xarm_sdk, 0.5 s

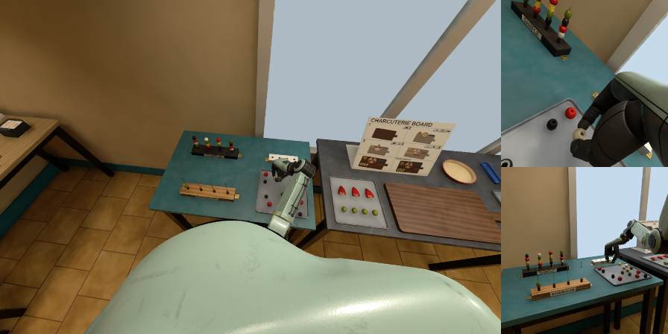R 529 -326 85, 1 13 -99, 100 -3 0, 6, tips 20 37 148, 22 72 150, 8 53 83, -13 48 74. Base. Camera 97 -25 927, 53 -19 -83, -34 -94 0
arm.set_servo_cartesian([528.8, -326.0, 84.8, 179.9, -7.7, 88.5])
arm.set_gripper_position(46)
arm.move_thumb(19.7, 37.0, 148.1)
arm.move_index(21.6, 71.6, 150.2)
arm.move_middle(8.2, 53.1, 83.0)
arm.move_ring(-13.3, 48.4, 73.6)
base.move(0.0, 0.0, 0.0)

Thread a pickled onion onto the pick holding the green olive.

arm.set_servo_cartesian([559.6, -210.5, 127.3, 180.1, -8.1, 88.7])
arm.set_gripper_position(0)
arm.move_thumb(20.8, 48.0, 145.1)
arm.move_index(23.3, 60.2, 146.7)
arm.move_middle(8.2, 53.2, 77.3)
arm.move_ring(-13.3, 50.1, 68.6)
